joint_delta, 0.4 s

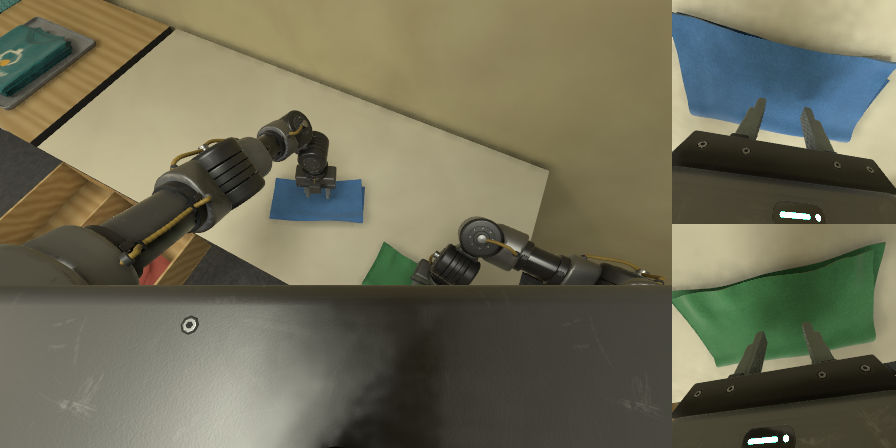R joints 19 38 -61 109 -81 -55 173, 269 -242 216, -1 0 -100, -51 -86 0, 50. L joints 52 -8 -59 21 -58 -41 92, 561 56 216, 0 0 -100, -6 -100 0, 50. Torso joints 945. Base. Head 0 66. Camera 111 1 996, 41 0 -91, 0 -100 0

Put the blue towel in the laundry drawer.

R494499480454592499414500 L487461617385643461295500 B500500500 E501500
